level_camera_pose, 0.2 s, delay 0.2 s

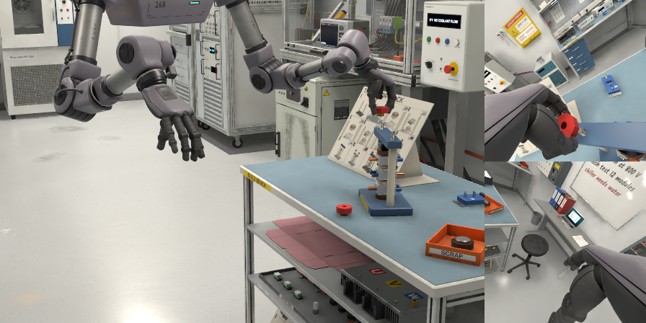R -139 343 1436, 0 100 0, 71 0 -71, 96, tips 15 -12 123, 26 105 124, 5 106 125, -16 106 122, -40 102 103. L 409 383 2071, 0 100 -1, -85 0 -53, 34, tips 15 -21 124, 23 -70 125, 5 -70 125, -12 -43 56, -28 -40 51. Base. Camera 657, 0 25 97, 100 1 0
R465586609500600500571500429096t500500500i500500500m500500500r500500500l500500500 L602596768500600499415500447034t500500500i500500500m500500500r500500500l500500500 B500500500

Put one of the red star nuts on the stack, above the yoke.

L604598766500600499415500447020t501479495i499509498m500511496r500501501
